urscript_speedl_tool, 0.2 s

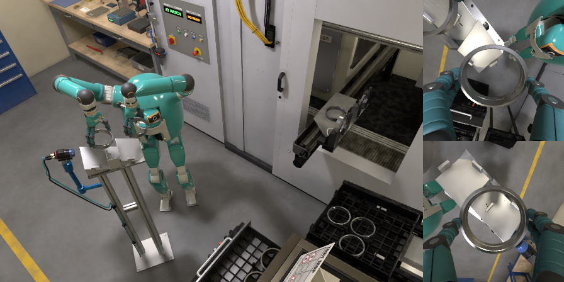R -652 1093 1140, -4 100 -8, -40 -9 -91, 112, tips 0 -65 147, 12 64 148, -12 64 148. L -483 1088 1201, -14 99 8, 41 -2 91, 112, tips 0 65 147, 12 -64 148, -12 -64 148. Base. Camera 2363, -6 72 70, 100 9 0

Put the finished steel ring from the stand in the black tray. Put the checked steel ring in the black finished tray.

speedl(in_tool([0.000, 0.000, 0.000, 0.00, 0.00, 0.00]), a=5) # right
rq_move(57) # right
set_thumb([0.000, 0.000, 0.000]) # right
set_index([0.000, 0.000, 0.000]) # right
set_middle([0.000, 0.000, 0.000]) # right
speedl(in_tool([0.000, 0.000, 0.000, 0.00, 0.00, 0.00]), a=5) # left
rq_move(59) # left
set_thumb([0.000, 0.000, 0.000]) # left
set_index([0.000, 0.000, 0.000]) # left
set_middle([0.000, 0.000, 0.000]) # left
set_base([0.026, 0.104, 0.15])
